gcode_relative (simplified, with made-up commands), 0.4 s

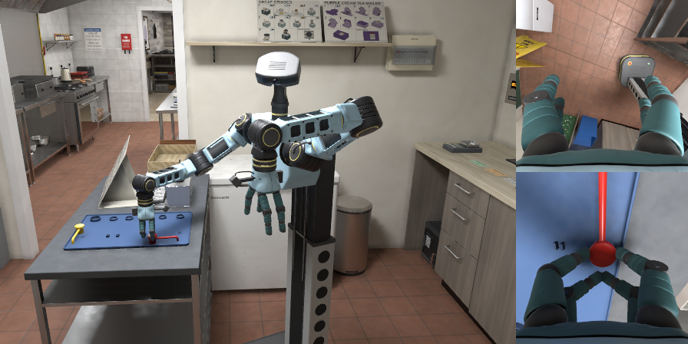R 526 -212 40, 0 0 -100, 24 97 0, 30, tips 19 -22 130, 19 24 131, -19 5 125, -19 -5 125. L 345 480 367, 0 0 -100, 0 -100 0, 112, tips 19 66 131, 19 -66 131, -19 -66 131, -19 66 131. Base. Camera 786 1381 820, -40 -86 -31, -91 42 1

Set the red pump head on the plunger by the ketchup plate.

T1 G91 G1 X-29.3 Y-48.7 Z45.0 A0.2 B0.4 C-19.2 S14.6
T1 M100 (thumb) 0.2 -4.2 2.5
T1 M100 (index) 0.0 6.0 5.0
T1 M100 (middle) 0.0 6.1 4.6
T1 M100 (ring) 0.0 -6.2 4.5
T2 G91 G1 X0.3 Y0.2 Z-0.2
